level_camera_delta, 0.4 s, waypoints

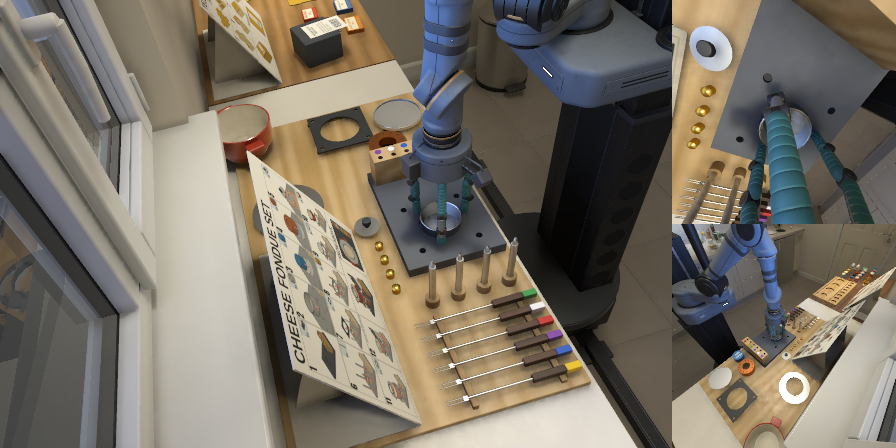R 98 814 746, 0 100 0, 11 0 99, 91. Base. Camera 1662, -10 73 68, 99 13 0

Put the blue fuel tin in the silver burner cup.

R500496500500500500504
